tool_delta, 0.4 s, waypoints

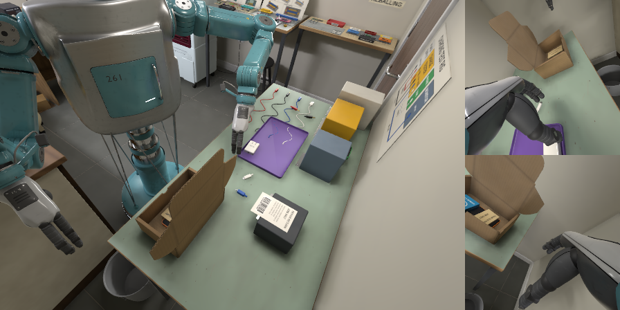R -339 492 206, 0 100 0, 74 0 -67, 96, tips 15 -12 123, 21 106 124, 4 106 125. L 54 556 562, 0 100 1, 9 -1 100, 77, tips 16 -1 124, 21 -92 125, 4 -93 125. Base. Camera 644, 5 74 67, 100 -7 0

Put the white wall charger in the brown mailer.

R500500500500500500500 L426560535500500547499t500500500i500500500m500500500 B500500500
